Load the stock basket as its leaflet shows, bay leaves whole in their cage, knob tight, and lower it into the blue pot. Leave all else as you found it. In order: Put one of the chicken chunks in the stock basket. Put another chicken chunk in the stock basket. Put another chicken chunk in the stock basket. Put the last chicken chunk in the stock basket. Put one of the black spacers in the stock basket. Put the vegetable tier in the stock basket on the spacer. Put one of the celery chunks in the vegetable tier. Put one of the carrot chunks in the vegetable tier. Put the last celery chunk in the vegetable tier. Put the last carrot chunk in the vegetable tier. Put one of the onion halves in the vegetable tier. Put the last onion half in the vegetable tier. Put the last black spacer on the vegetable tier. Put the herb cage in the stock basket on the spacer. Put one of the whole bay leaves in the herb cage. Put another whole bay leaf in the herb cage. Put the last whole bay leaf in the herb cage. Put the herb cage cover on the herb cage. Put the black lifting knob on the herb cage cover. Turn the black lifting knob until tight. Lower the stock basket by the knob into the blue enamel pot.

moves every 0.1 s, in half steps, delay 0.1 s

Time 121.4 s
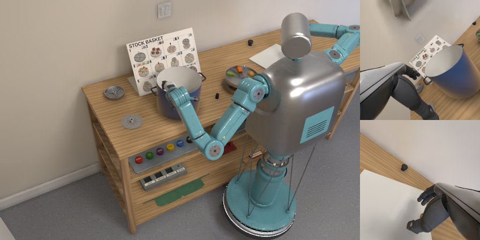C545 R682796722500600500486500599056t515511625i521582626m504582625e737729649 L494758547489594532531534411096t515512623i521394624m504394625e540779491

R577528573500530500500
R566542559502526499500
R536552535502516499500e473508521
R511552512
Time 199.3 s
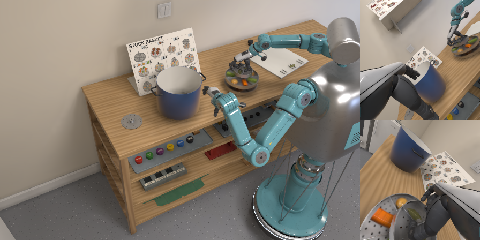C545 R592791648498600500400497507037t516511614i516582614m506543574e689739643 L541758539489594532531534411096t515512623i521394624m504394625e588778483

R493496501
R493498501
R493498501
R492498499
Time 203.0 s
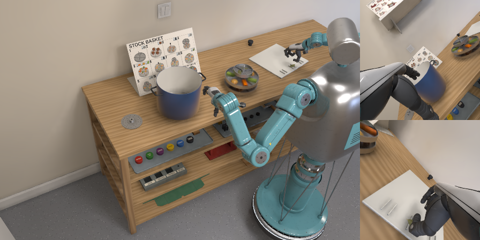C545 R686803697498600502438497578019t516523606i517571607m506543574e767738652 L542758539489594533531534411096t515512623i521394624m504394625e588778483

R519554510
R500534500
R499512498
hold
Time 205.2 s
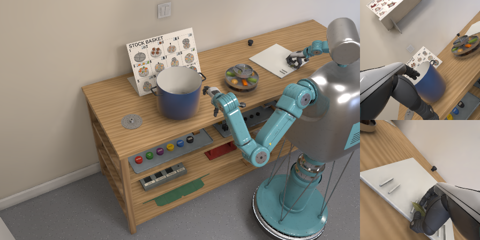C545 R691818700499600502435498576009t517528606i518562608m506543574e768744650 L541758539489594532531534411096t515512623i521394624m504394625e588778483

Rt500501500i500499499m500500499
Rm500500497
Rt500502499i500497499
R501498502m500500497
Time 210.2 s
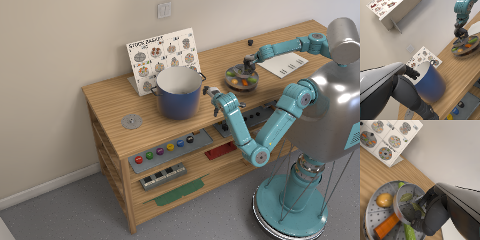C545 R606791649499600502466498594006t517531606i518560608m506543569e686738641 L541758539489594532531534411096t515512623i521394624m504394625e588778483

Rt500499500i500501500m500500501
Rt500498500i500502500m500500501
Rt500497501i500503500
Rt499495500i499506500m500500501
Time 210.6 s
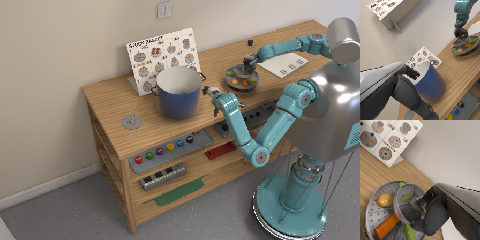C545 R606791649499600502466498594007t517530606i518561608m506543569e686738641 L541758539489594532531534411096t515512623i521394624m504394625e588778483

Rt499491500i499510500m500500503
Rt498487501i498514499m500500504
Rt497487509i498515506
Rt498490507m500500502
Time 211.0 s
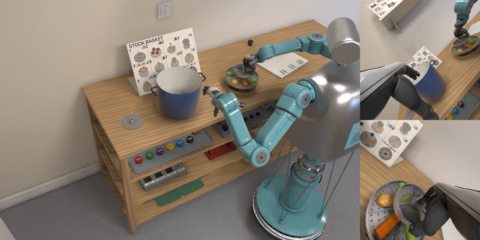C545 R606791649499600502466498594022t516520607i517572608m506543572e686738641 L541758539489594532531534411096t515512623i521394624m504394625e588778483

Rt498496503
Rt498495501
hold
R502504499t499494501
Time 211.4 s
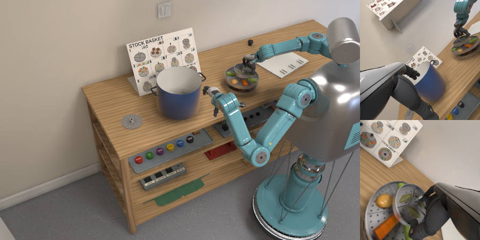C545 R606790649499600502466497594033t514514613i515583614m506543574e686737641 L541758539489594532531534411096t515512623i521394624m504394625e588778483

R500504500t500494501
R500504503t501493501
R498502504
R500502506
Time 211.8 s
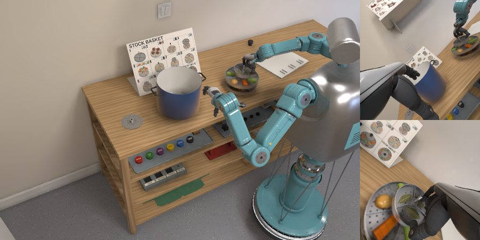C545 R605790649499600502466498594036t515511613i515583614m506543574e686737641 L541758539489594532531534411096t515512623i521394624m504394625e588778483

R497502505
R498500507
R498500507
R498498507
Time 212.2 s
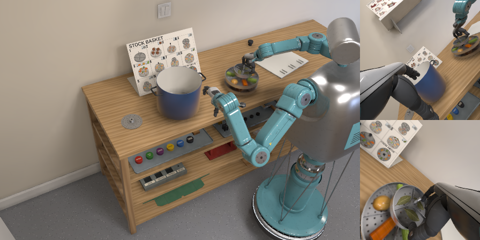C545 R605790651499600502466498594040t515507614i515583614m506543574e686737641 L541758539489594532531534411096t515512623i521394624m504394625e588778483

R498498507t500502500
R498498507t500503499
R497498508
R497498508t500502500
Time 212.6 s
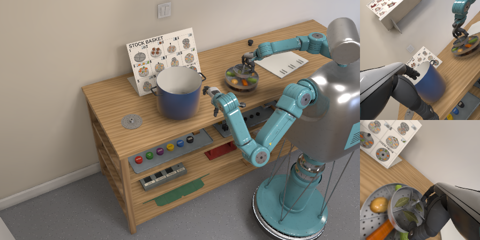C545 R605789652499600502466498594038t515509613i515583614m506543574e686737641 L541758539489594532531534411096t515512623i521394624m504394625e588778483

R497498505t500501500
R498498504
R500498503
R500498503
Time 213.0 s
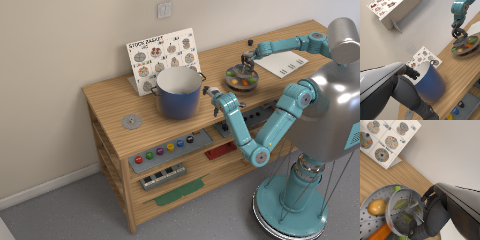C545 R604789654499600502466498594037t515511613i515583614m506543574e686737640 L541758539489594532531534411096t515512623i521394624m504394625e588778483

hold
hold
hold
R500474500e501480502
R500446500e498464501
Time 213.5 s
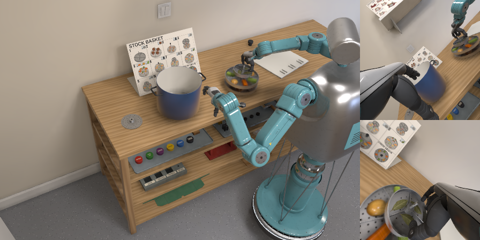C545 R604789654499600502466497594037t515511613i515583614m506543574e686737641 L541758539489594532531534411096t515512623i521394624m504394625e588778483

R500422500e501456502
R502416499e496456498
R500426500e500460497
R499444498
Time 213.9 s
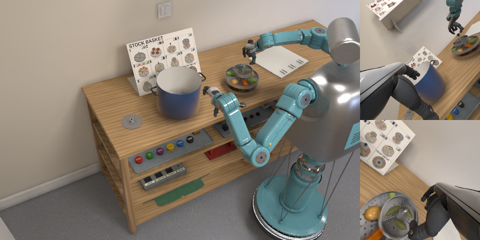C545 R604774654499600502466497594037t515511613i515583614m506543574e686728641 L541758539489594532531534411096t515512623i521394624m504394625e588778483

R500468500
hold
hold
R500502500
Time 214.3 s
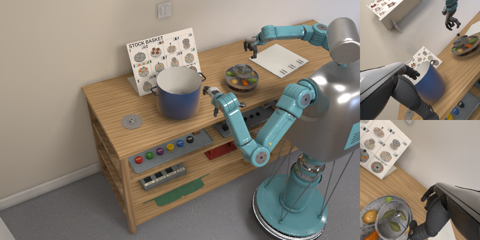C545 R604766654499600502466497594037t515511613i515583614m506543574e685724640 L541758539489594532531534411096t515512623i521394624m504394625e588778483

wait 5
Rt500499501i500501501m500500501
Rt501495505i501507506m499501512
Rt502488509i503515510m498515535
Rt501482509i506519508m499537546
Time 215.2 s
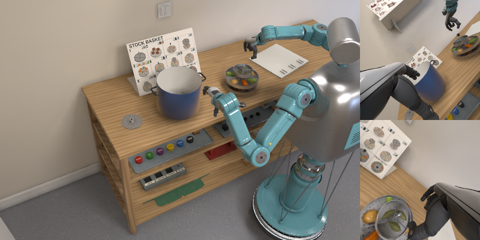C545 R604766654499600502466497594043t516507617i516588619m506543582e685724640 L541758539489594532531534411096t515512623i521394624m504394625e588778483

Rt499483504i507511504m501557535
Rt499490500m502542515
Rt499496499i503502499m502524501
Rm501512499
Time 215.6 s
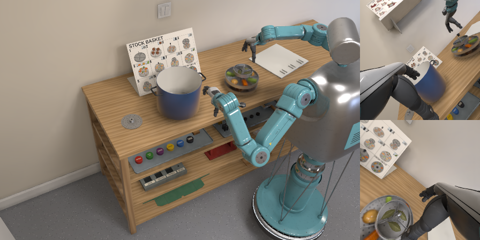C545 R604766654499600502466497594095t516489623i523603625m506597626e685724640 L541758539489594532531534411096t515512623i521394624m504394625e588778483

hold
hold
B501503501
B502509503
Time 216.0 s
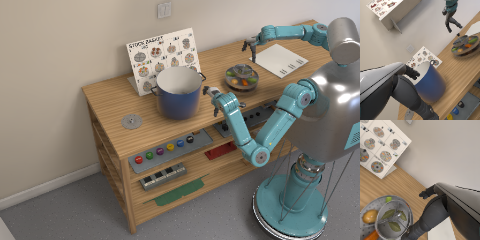C545 R604766654499600502466497594095t515488623i523602626m507606625e685724640 L541758539489594532531534411096t515512623i521394624m504394625e588778483

R497502500 B504517505
B506524507
B508531509
B509537511
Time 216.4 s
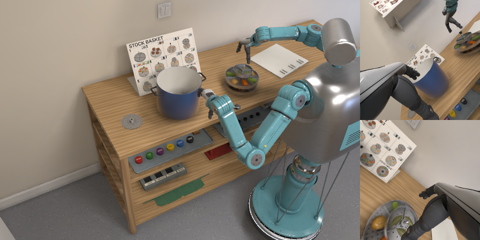C545 R593767650499600502464497593095t515488623i523602626m507606625e677724638 L533758534488594532533534412096t515512623i521394624m504394625e582778479

B511543513
B512549514
B513554516
B514558517
